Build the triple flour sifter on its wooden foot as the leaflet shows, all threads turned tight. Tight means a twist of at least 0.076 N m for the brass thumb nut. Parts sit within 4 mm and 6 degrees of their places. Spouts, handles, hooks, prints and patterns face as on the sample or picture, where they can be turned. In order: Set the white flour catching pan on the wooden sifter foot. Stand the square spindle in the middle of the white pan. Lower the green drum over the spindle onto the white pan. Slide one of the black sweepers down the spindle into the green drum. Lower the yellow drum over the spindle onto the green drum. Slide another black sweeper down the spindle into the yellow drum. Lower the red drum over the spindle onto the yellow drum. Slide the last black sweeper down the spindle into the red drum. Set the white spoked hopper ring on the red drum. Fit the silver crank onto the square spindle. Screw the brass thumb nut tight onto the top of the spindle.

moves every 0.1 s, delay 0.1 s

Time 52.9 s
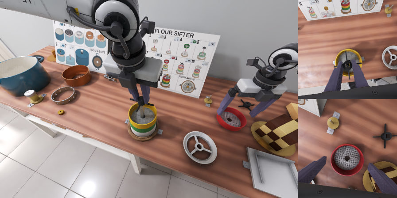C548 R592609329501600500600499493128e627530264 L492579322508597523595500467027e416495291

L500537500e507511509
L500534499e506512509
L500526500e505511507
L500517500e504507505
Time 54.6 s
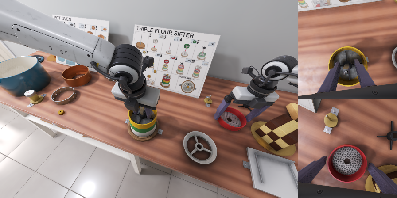C548 R592618329500600500600500493128e627533265 L492599322508597523595500467044e419502297

R500500500500500500478
hold
hold
hold
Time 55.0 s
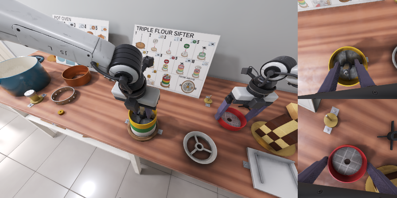C548 R592618329500600500600500493111e627533265 L492599322508597523595500467044e419502297

hold
hold
R500500500500500500494
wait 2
R499488500 L500487500
R495474500 L500473500
R483464499e497486503 L499459500
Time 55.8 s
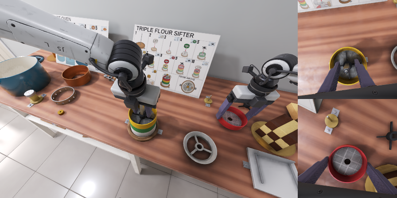C548 R592615329500600500600500493111e627533264 L492596322508597523595500467044e419501296

R470462498e493483509 L498452501
R462463497e490483513 L497448505
R457467497 L496449508
R454471496 L493453513
